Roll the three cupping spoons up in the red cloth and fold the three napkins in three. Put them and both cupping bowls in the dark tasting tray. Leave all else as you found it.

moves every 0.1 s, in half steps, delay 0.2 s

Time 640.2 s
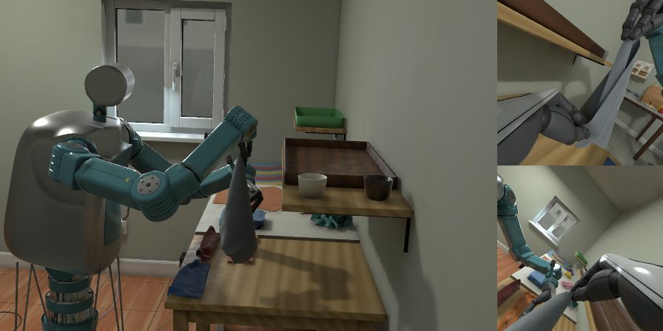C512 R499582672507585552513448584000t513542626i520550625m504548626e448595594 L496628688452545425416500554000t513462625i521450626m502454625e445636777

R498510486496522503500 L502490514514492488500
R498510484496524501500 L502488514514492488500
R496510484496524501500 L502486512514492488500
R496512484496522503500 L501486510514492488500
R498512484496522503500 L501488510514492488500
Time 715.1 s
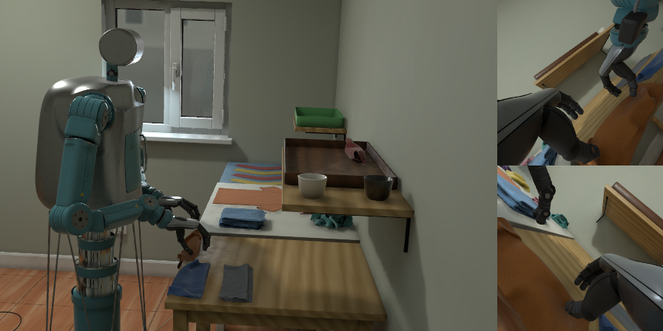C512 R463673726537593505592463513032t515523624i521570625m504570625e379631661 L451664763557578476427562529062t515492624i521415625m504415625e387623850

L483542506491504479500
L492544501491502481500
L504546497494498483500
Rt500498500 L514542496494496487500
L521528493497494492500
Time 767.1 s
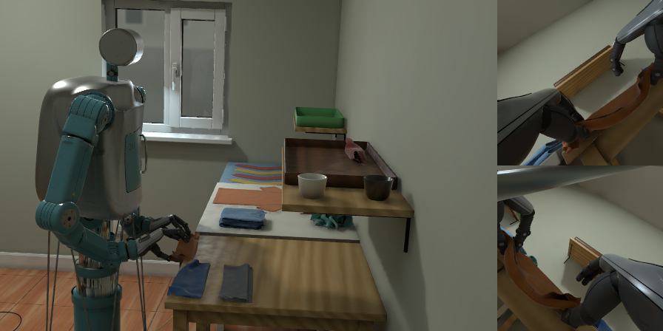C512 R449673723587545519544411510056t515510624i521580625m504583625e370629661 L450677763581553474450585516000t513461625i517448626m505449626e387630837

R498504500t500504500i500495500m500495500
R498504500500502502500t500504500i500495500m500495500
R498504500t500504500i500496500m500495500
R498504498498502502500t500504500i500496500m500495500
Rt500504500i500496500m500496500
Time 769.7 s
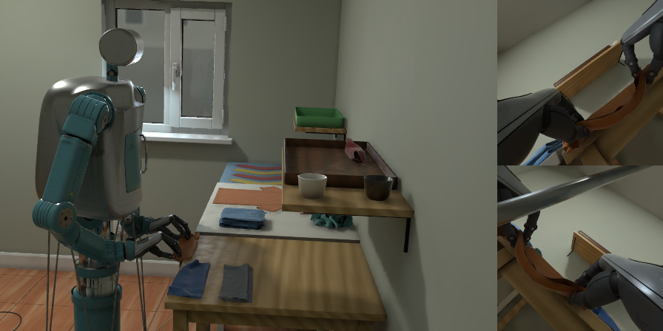C512 R447677723584553515552415510000t516536626i524550626m504552627e367629662 L450677763581553474450585516000t513461625i517448626m505449626e387630837

hold
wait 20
R502492498 L502492500
R502484498 L502484502500500502500
R504478497500500502500 L503478504
R508472497 L505474503500500502500
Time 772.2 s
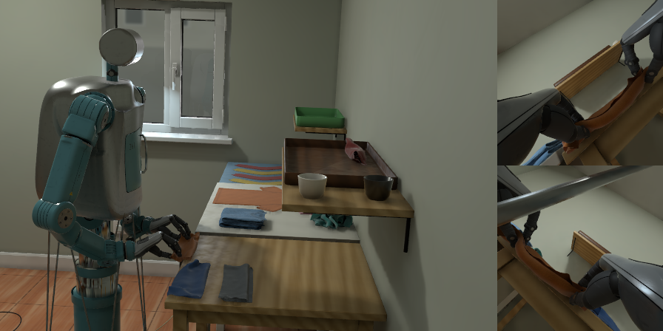C512 R447676722584553515552415510000t513536626i517550625m504552626e367629661 L450676763581553474450585516000t513461625i517448626m505449626e387630838

R512470496501500504500 L510468501500500502500
R516468498499500504500 L514468500501500504500
R520468499499500504500 L520468499501500504500
R524470499 L524470499501500504500
R526472498501500504500 L526470500503500504500
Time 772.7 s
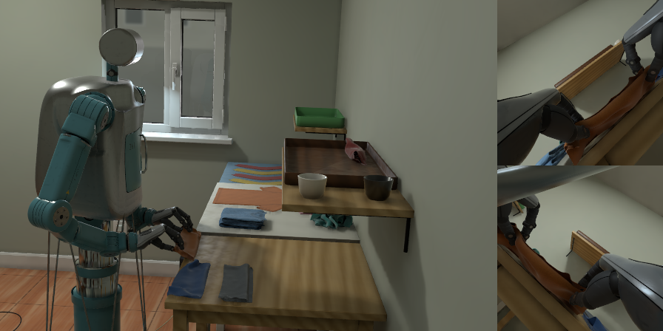C512 R449669722582555515554416510000t513536626i517550625m504552626e365627658 L452669763579555474448584517000t513461625i517448626m505449626e386628842

R528472498499500504500 L528472498503500504500
R528472498499500504500 L528474498501500504500
R528474498499500504500 L530476498501500504500
R530474498501500504500 L530476498501500504500
R530476498501500504500e499504506 L530474498503500504500
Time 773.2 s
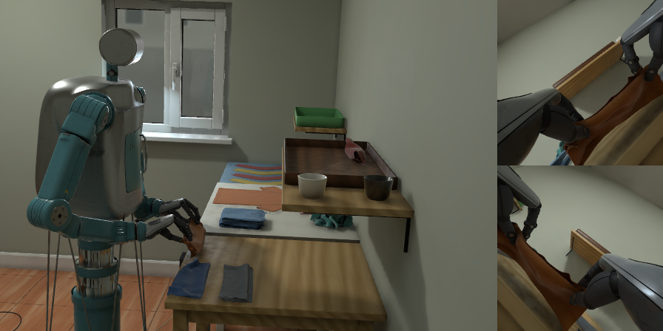C512 R456662721580558515557419511000t513536626i517550625m504552626e366626656 L459662763577558475444581518000t513461625i517448626m505449626e388627845

R530476498499500504500 L530474498503500504500
R528476498499500504500 L530476500501500504500
R530474498 L530476498501500504500
R530474498501500504500 L530476498
R530476498 L530474498501500504500
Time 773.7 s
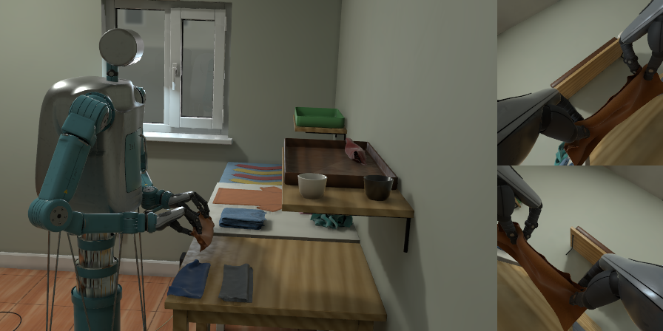C512 R464656721577562514561421511000t513536626i517550625m504552626e366627657 L466655762575562475441579519000t513461625i517448626m505449626e391627845

R530476498499500504500 L528476500
R530476498499500504500 L528476498501500504500
R530474500 L530476498503500504500
R528476498501500504500 L530474498503500504500
R528476498499500504500 L528476498501500504500
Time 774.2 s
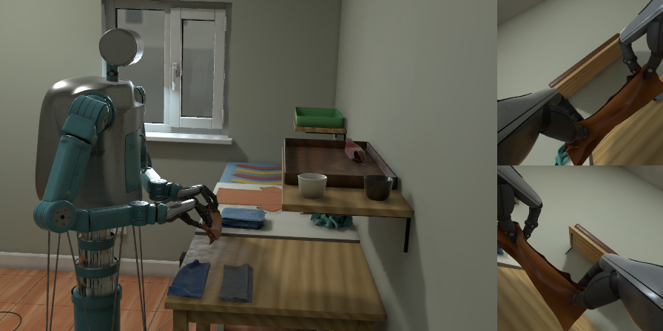C512 R471650720575564514563423512000t513536626i517550625m504552626e369628659 L473650762573564476439577519000t513461625i517448626m505449626e395627845

R526478498499500504500 L526478498501500504500
R524480499 L524482499
R520484499500500502500 L520484499500500502500
R516488498 L516486500500500502500
R512490498498500502500 L512490500
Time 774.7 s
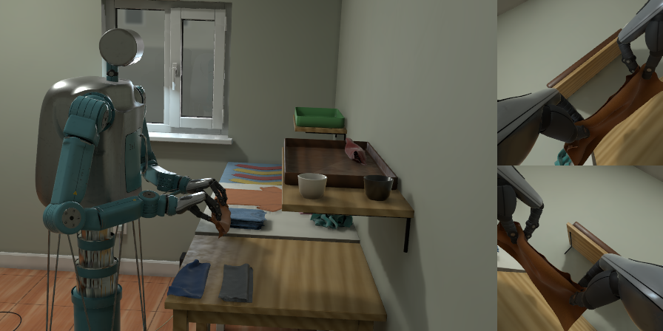C512 R479643720573567514566425512000t513536626i517550625m504552626e376629658 L481643762571567477436574520000t513461625i517448626m505449626e400627844

R510492499 L510492499
L506496499
hold
L500500500500500502500
hold
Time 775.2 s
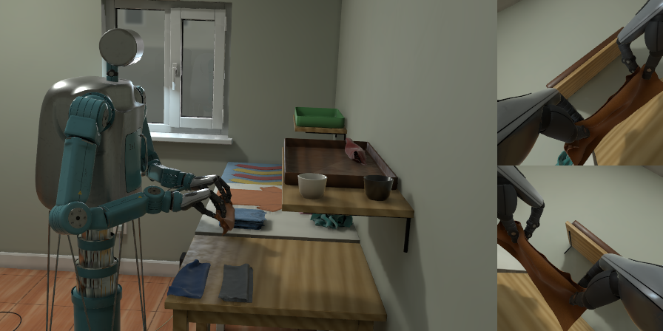C512 R482641720572568513567426513000t513536626i517550625m504552626e380629657 L484641761570567477436574520000t513461625i517448626m505449626e403627844

R500500500
hold
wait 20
R508490499500500502500 L508492501
R518482500 L518482500e524494501
R526474498500500502500 L526472498500500502500
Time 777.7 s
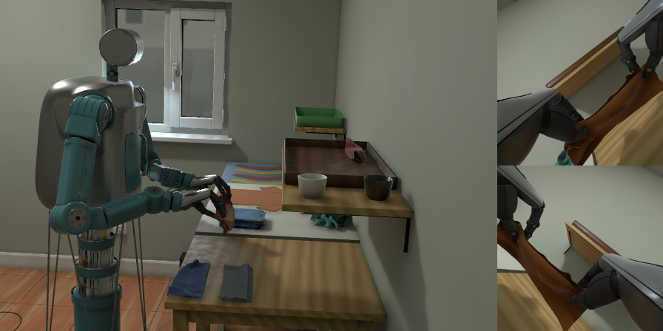C512 R482641720572568513567426512000t513536626i517550625m504552626e380630657 L484641761570568477435573521000t513461625i517448626m505449626e403627844

R530470496499500504500 L530468496503500504500
R534460495499500504500 L534462497503500504500
R536454497499500504500 L538456497501500504500
R538448497499500504500 L538448497501500506500
R536444495499500506500e565482487 L536442495503500506500
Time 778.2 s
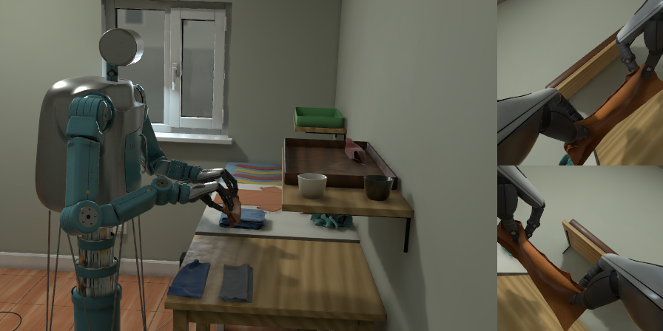C512 R488634719570570513569428513000t513536626i517550625m504552626e389629655 L491634761568570478434572521000t513461625i517448626m505449626e411625843

R532440496e565480487 L531440494503500506500
R528440496501500504500 L527438494
R526436496 L524436497500500502500e552478493
R522434495498500502500 L522434497500500502500
R518432496498500502500 L520434495
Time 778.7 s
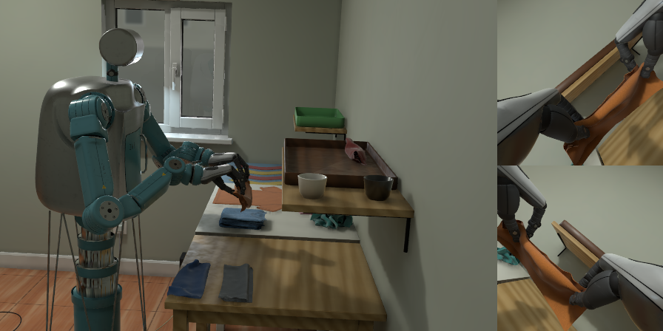C512 R497620718567573512572431513000t513536626i517550625m504552626e405625653 L500619759565573479431568522000t513461625i517448626m505449626e424622841

R518432496 L518432496500500502500
R515430494500500502500 L516430496500500502500
R515430494 L516430496500500502500
R517430494500500502500e555464501 L516430496500500502500e550464483
R518430496 L516430496
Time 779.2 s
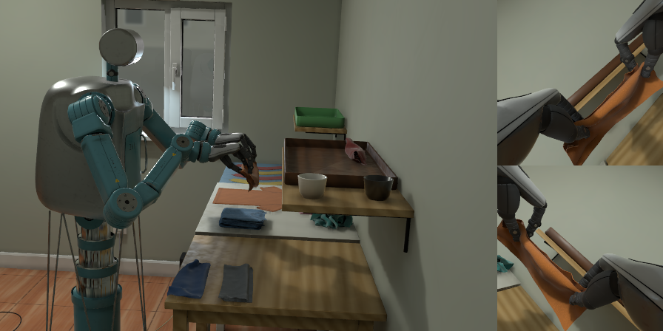C512 R501604717566574512573433513000t513536626i517550625m504552626e418619653 L504604759564574479429567523000t513461625i517448626m505449626e437615837

R518428496500500502500 L518428496
R517426494 L520426495500500502500
R517422494 L520422495
R519420493 L517420494
R519422493 L519424493e541448476
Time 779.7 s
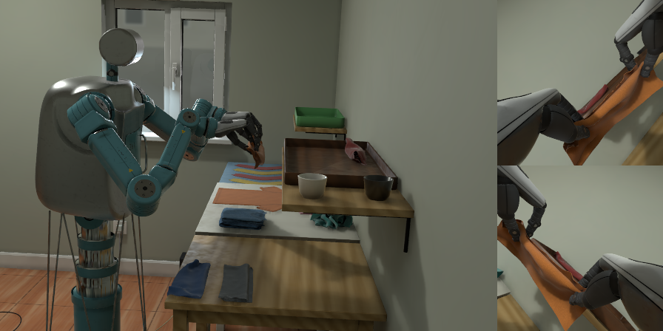C512 R506583715565575512574434513000t513536626i517550625m504552626e432609655 L509583757563575479428566523000t513461625i517448626m505449626e449606832

R521430493 L522430495e536450481
R525444492 L525444494e528460482
R529460492 L529462494e520470483
R537476491 L537476493
R547484491 L548482493
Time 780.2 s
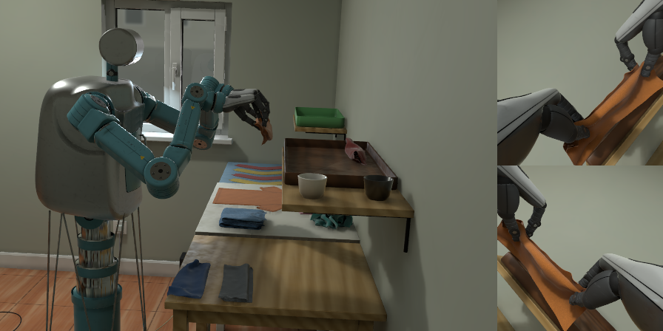C512 R511566714565575512574434513000t513536626i517550625m504552626e444598658 L514566756562575479428566523000t513461625i517448626m505449626e459593825

R559488492 L559488492
R569490490 L569490490
R575492490 L575492490
R579494489500500498500 L577492489
R578496491e518472512 L578496491
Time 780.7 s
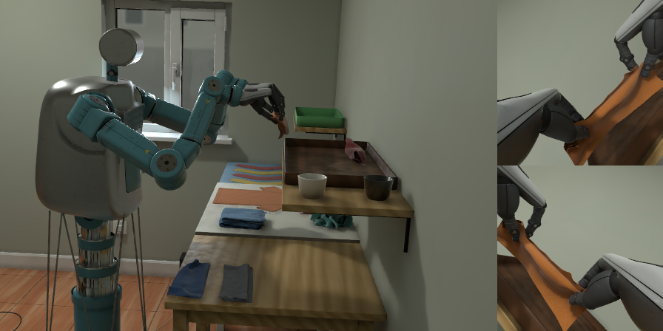C512 R525560711564576512574435513000t513536626i517550625m504552626e448592660 L528560753562576479428565523000t513461625i517448626m505449626e463588821

R576498492 L578498493
R574500492 L576502494
R574504492 L572506492499500496500
R572510494 L570510494
R570514494501500496500 L570514494
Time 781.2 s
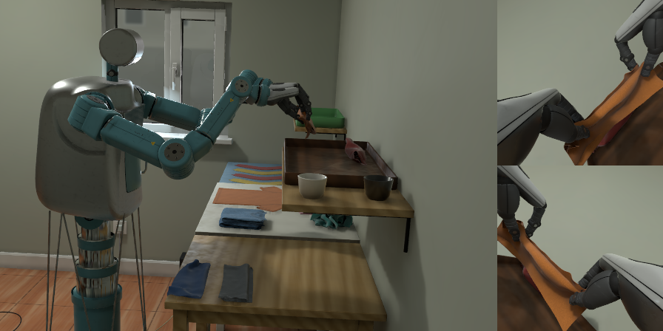C512 R545559709565575512574434514000t513536626i517550625m504552626e453585664 L548559751562576479428565523000t513461625i517448626m505449626e466581814

R562518495 L564518495
R556520494 L556520494
R546520496 L546520496499500496500
R538520497 L538520499
R532524498 L530524498
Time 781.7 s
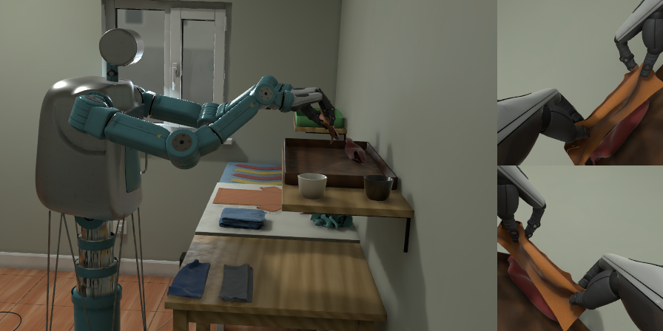C512 R563563707565575512573433513000t513536626i517550625m504552626e457579671 L565563749563575479429566523000t513461625i517448626m505449626e468575806

R526526498 L526526498
R520528499500500498500 L520528499
R516526500 L516526500
R512524498 L512524498
R508518499 L510518499
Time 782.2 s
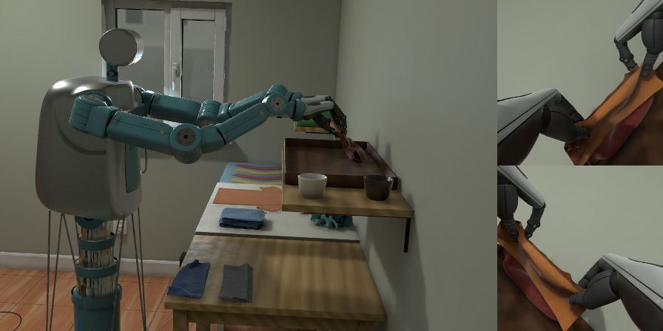C512 R571569707566574512573433513000t513536626i517550625m504552626e458577675 L573569749564574479430567523000t513461625i517448626m505449626e468573802

R504512499 L506512499
hold
hold
R500500500
hold
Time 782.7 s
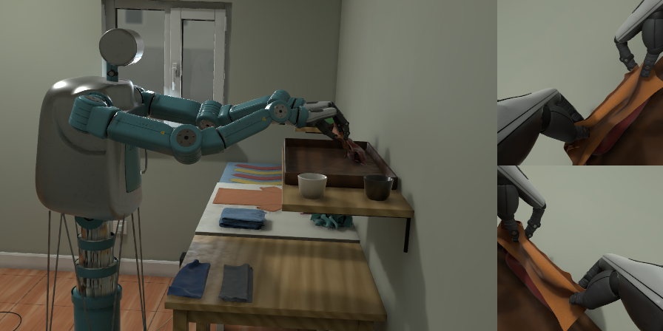C512 R573573707566574512573433513000t513536626i517550625m504552626e458578676 L576573748564574479430567523000t513461625i517448626m505449626e468573800

hold
hold
hold
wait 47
R502504500 L500504500
R502508500 L502508502
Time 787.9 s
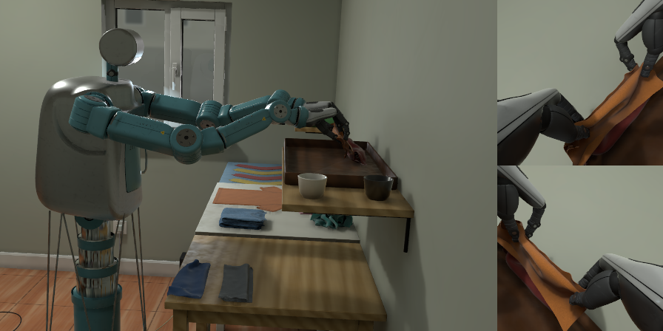C512 R573573707566574512573433513000t513536626i517550625m504552626e458578676 L575573748564574479430567523000t513461625i517448626m505449626e468573800

R502514500 L502514502
R500516500 L500516500
R500518500 L500518498
R498518500 L498518500
R496518501 L496518501
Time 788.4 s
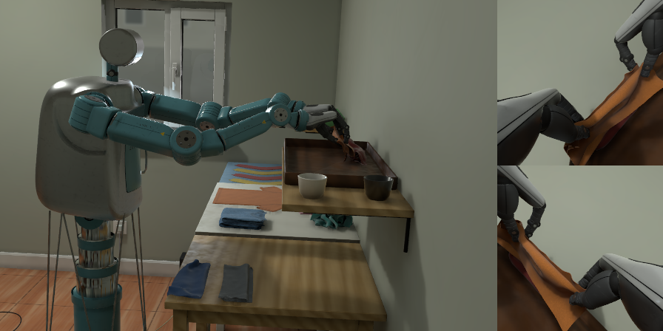C512 R573575707566574512573433513000t513536626i517550625m504552626e458579676 L576575748564574479430567523000t513461625i517448626m505449626e467574800

R492518499 L492518501e498514512
R490516499 L490518501
R490518501 L490518501
R490516501 L490516499
R490518499 L490516501
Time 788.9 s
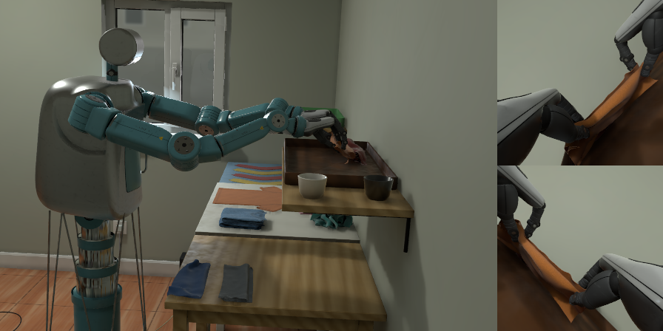C512 R571580707566574512573433513000t513536626i517550625m504552626e457583675 L574580749564574479430567523000t513461625i517448626m505449626e467578802

R488514500 L488516502
R488514502 L486514500
R486510502500500502500 L486512500500500502500
R484510500 L484508500
R482508500498500502500 L482506502500500502500
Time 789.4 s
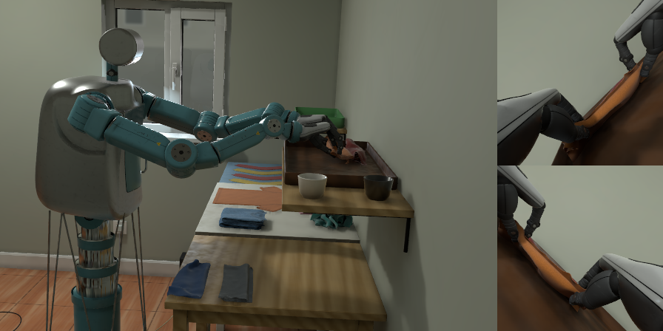C512 R568584707566574512573433513000t513536626i517550625m504552626e455588674 L571584749564574479430567523000t513461625i517448626m505449626e465583804

R482504500498500502500 L482504502500500502500
R482502500 L482504502
R484502500 L484502500
R486502502 L486500500
R488500502 L488500500
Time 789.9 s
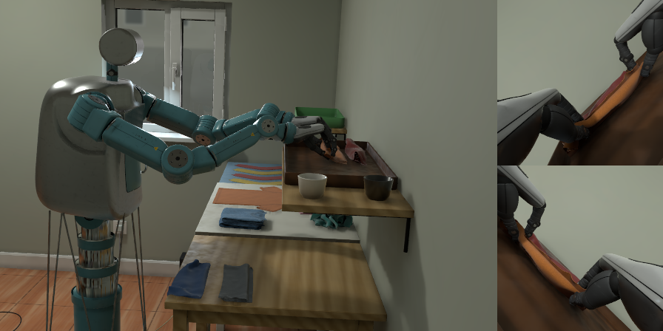C512 R564586707565575512574434514000t513536626i517550625m504552626e453592672 L567586749563575479429566523000t513461625i517448626m505449626e464588807

R490500501 L490500501
R492500501 L494500501
hold
hold
hold
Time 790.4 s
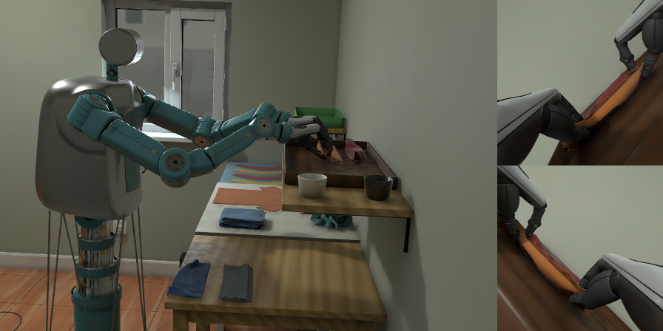C512 R561586708565575512574434514000t513536626i517550625m504552626e451594670 L564586749563575479429566523000t513461625i517448626m505449626e463590809

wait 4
R500498500t504525491m500492496 L500500500500500502500t504478491i503516494m500507496
R502498500500500502500t503515494i503493497m500499497 L500498500t503488495i503508497m500500498
R502498500t502500498i504508500m500508499 L502498500500500502500t502503498i502493499m500491499
R502498500499500504500t502493499i502513500m500513499 L502498500502500502500t501510499i499486500m500487499
R502498500t501490500i502514500m500512500 L502496500502500502500t501512500i500486499m500488500
Rt500492500i501509500m500507500 L502496500500500502500i500492500m500494501
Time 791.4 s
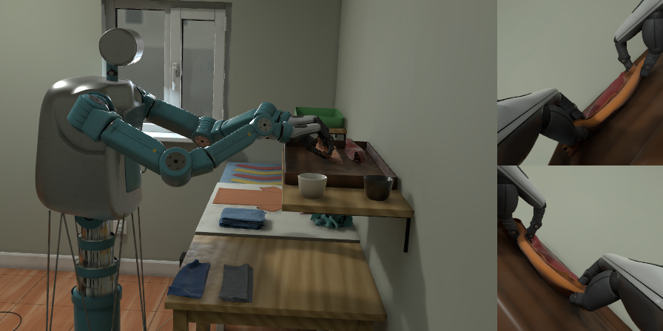C512 R561585708564576512574435513001t514537625i520552625m504554625e451593671 L564586749562576479428565523000t514460624i521447626m504446625e463589809

R502498502500500502500t500497500i501503500m500502500 L502498500501500504500t500503501i500498500
L502498502
R502498500m500499500 Li500501500
hold
R500498500 L500500500
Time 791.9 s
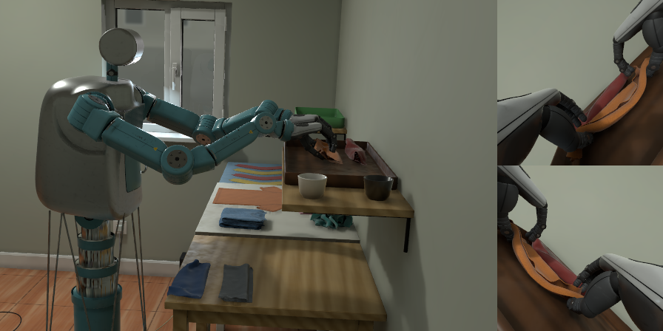C512 R562585708563577512576436514022t515528624i521565625m504566625e452592671 L564585749560577480426563524022t515471625i521435625m504435626e464587808

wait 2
R494500501499500504500 L494500499500500502500
R488502502499500506500 L488500500501500506500
R482500500499500508500 L482500502503500508500
R480502501499500508500e500496486 L480500501503500510500
R480500501497500510500e500494488 L480502499503500510500
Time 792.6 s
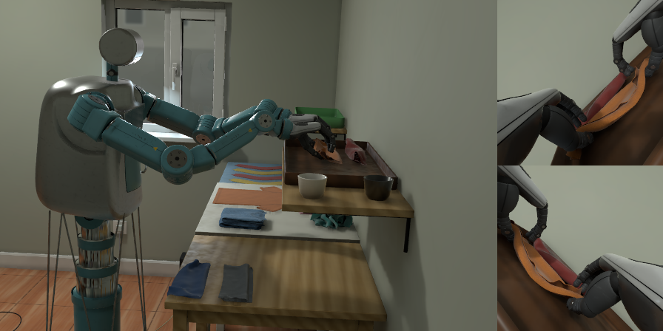C512 R560585708560579511578439514021t515528624i521565625m504565625e452591671 L563585750558579481425561524021t515471625i521435625m504435626e464588808

R482502502497500510500e501496494 L482500500503500510500
R482500502497500510500 L482500502503500510500
R482500502497500510500 L482500502503500510500
R484498500499500508500 L486500500503500510500
R488500502499500506500 L490500499
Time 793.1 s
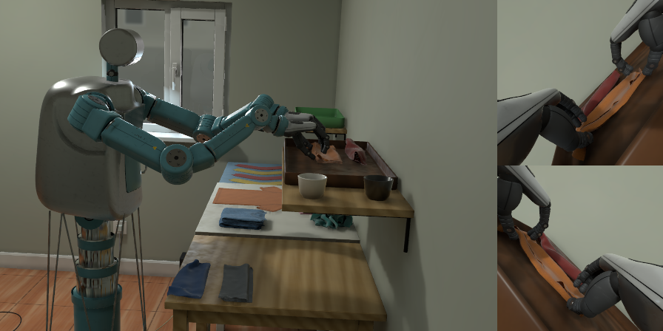C512 R555585708553584509583446515021t515528624i521565625m504565625e452591668 L557585750551584483420554526021t515471625i521435625m504435626e464587810

L494500499501500504500
R498500500500500502500
hold
hold
hold
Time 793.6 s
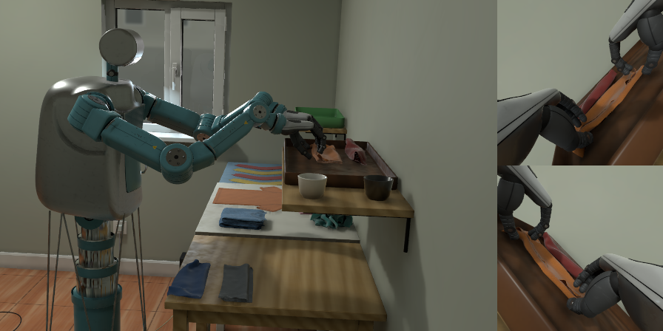C512 R552586708550586509585450515021t515528624i521565625m504565625e452590668 L555585750548587484418550526021t515471625i521435625m504435626e464587810

R498492500500502502500 L497492506500498502500
R494484499499504504500 L493482511501496504500
R490474501499504504500 L492474513501496504500
R490472501499504504500 L489472510503496504500
R490468501499502504500 L491470505503496504500
R490468499501502504500 L490468501501498504500e506476503
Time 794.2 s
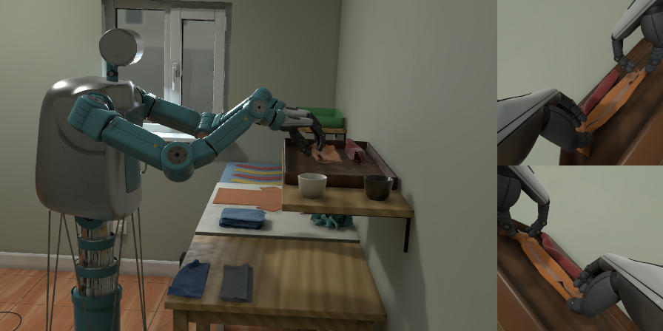C512 R551583708548587508586451514021t515528624i521565625m504565625e453588668 L554583751546587485416549525021t515471625i521435625m504435626e465585811

R490466499501500504500 L490468501
R490468501 L492466501500500502500
R492468503498500502500 L492468501503500504500
R494468501 L492466499
R494474501500500502500 L494474499500500502500
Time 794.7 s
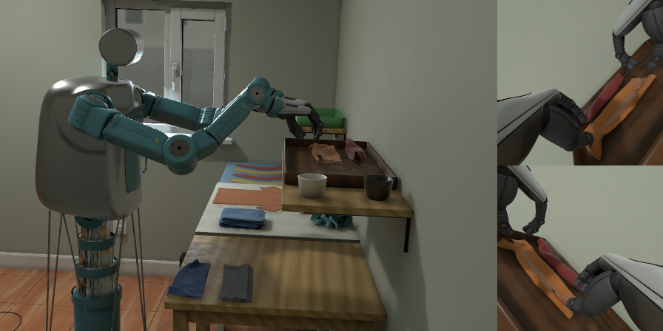C512 R548574708545589507588454513021t515528624i521565625m504565625e455583669 L551574753544589487414546524021t515471625i521435625m504435626e466580811

R496480501500500502500 L496480501
R498490500 L500490500
hold
L500500500
hold
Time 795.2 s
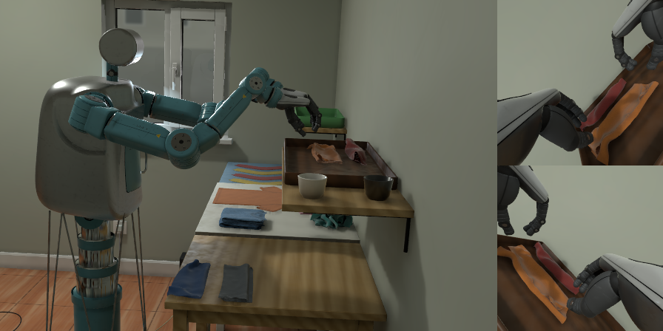C512 R547568708544590506589456513021t515528624i521565625m504565625e456580669 L550568753543590488414544524021t515471625i521435625m504435626e467576810

hold
R505502503500498500500 L504502499500502502500
R509504507 L507504495
R514506510500496502500 L509506493500504502500
R514508510498496502500 L511508490500506502500
R516510514498494502500 L513510490500506502500
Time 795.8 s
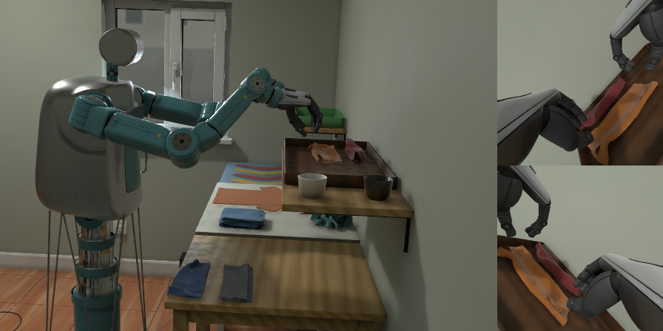C512 R548569709544590507589456514021t515528624i521565625m504565625e457579670 L551569752542590487414543525021t515471625i521435625m504435626e468575809

R518512516500494502500 L515512490500506502500
R520514515500494502500 L515514490502506502500
R520516515498492502500 L517514490502508502500
R520516515499492504500 L516516488500508502500
R520518513501492504500 L514518488500508502500
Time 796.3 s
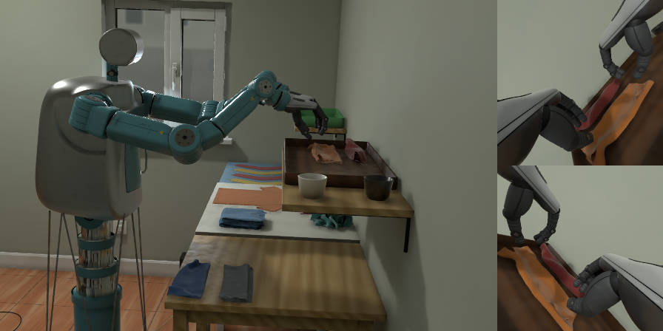C512 R553572713541591508589458519021t515528624i521565625m504565625e458577674 L554572749539591486414541531021t515471625i521435625m504435626e468574807

R520518511500492502500 L515520490500508502500
R519520509500492502500 L515520492500508502500
R519520509498492502500 L515520492500508502500
R519522509498492502500 L515522490501508504500
R519524507498494502500 L515524492503506504500
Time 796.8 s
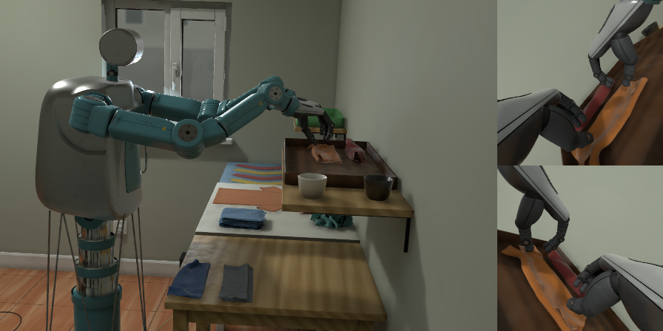C512 R558577716537592511588461526021t515528624i521565625m504565625e459574678 L558577747536592484416539537021t515471625i521435625m504435626e468572803

R519526505499494504500 L515526492503506504500
R517526506499494504500 L513526492503506504500
R515524504499496504500 L511526494503504504500
R508518497 L508516499
R500508488 L503508508
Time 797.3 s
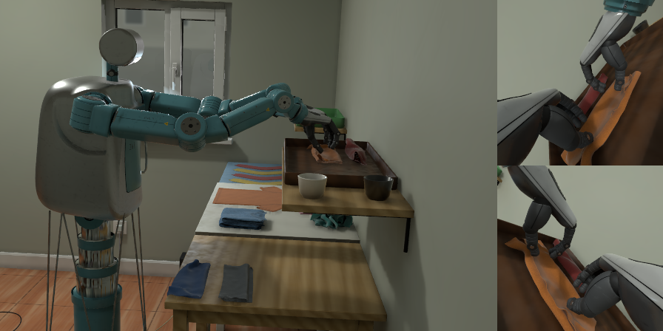C512 R563583718533594512588465532021t515528624i521565625m504565625e461570683 L562583744531594484417535543021t515471625i521435625m504435626e468569799

R497502476500502500500 L500502518500498500500
R496502468500504500500 L502502526500496500500
R497502464500504500500 L502500528500496500500
R497500464500504500500 L500502526500496502500
R495500464500504500500 L500500528500496500500
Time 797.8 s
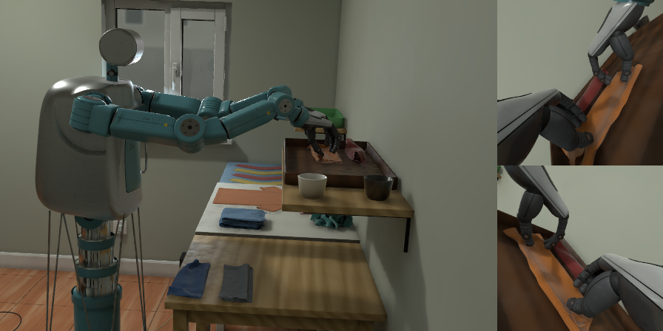C512 R563585713533594511589465531021t515528624i521565625m504565625e460571682 L563585748531594484416535542021t515471625i521435625m504435626e468570800

R495502464500504500500 L500500530500496500500
R495500466500504500500 L498500529500496500500
R496498472500504500500 L497500523500496500500
R495494480500504500500 L496494517500496500500
R493488491500504500500 L495486509500496500500
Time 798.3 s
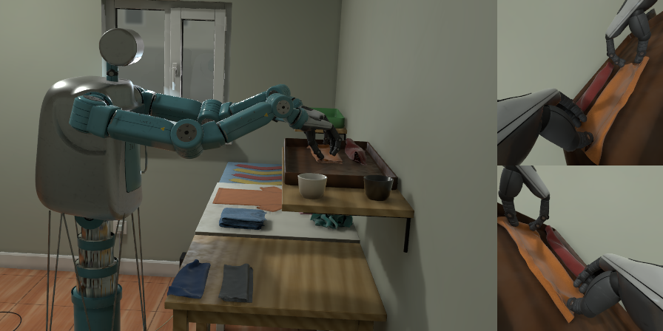C512 R562585704533594510590465527021t515528624i521565625m504565625e459574676 L563585755532594486415535539021t515471625i521435625m504435626e468573805

R491476495500506502500 L495476505500494500500
R490468497500506500500 L494470503500494500500
R488468500500506498500 L492468501500494498500
R486474502501504496500 L488474500498496498500
R484478504501504496500 L488478498497496496500
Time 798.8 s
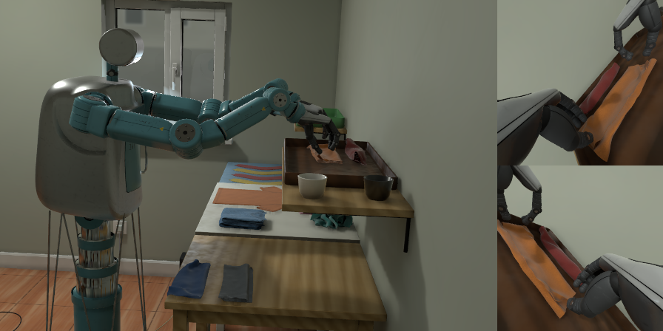C512 R559580702534594509591465523021t515528624i521565625m504565625e459573673 L561580758532594487413535535021t515471625i521435625m504435626e468572807

R485478506501506496500 L488478498499494496500
R483480508501506496500 L483480494499494496500
R481480509501504496500e496504486 L483480494497496494500e500502512
R481482509499504496500 L483482492497496496500
R481484511501504496500 L483482492499496496500
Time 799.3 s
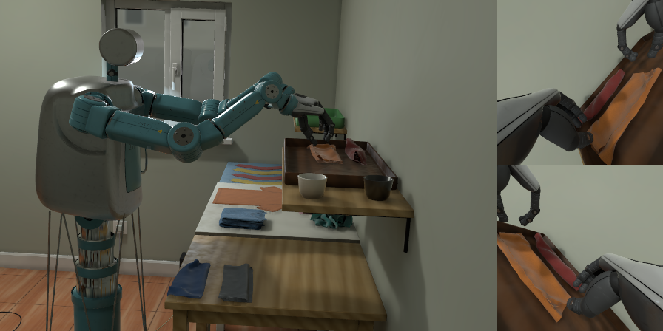C512 R555574703538592508590461518021t515528624i521565625m504565625e458575671 L558574757536592487413539530021t515471625i521435625m504435626e468573809

R481488511501504496500 L483486490499496496500
R483488510 L485490492499496496500
R484490512500502498500 L485490492
R485492510500504498500 L485492492498498498500
R487492510 L487494492498498498500
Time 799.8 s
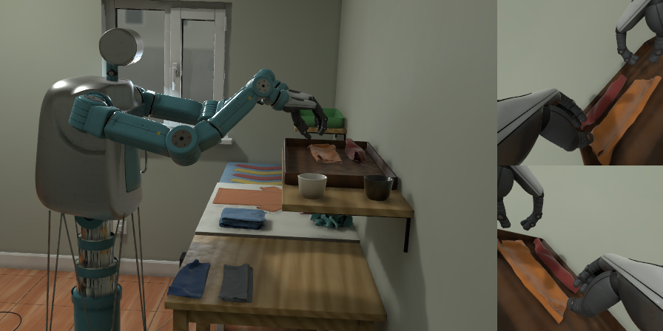C512 R551570706542591507589458515021t515528624i521565625m504565625e457577669 L554570755541591487414542527021t515471625i521435625m504435626e468574810

R487494508502502498500 L489494493500498498500
R489496508 L491494493500498498500
R493498505 L493496495
R497498505 L495498497
hold
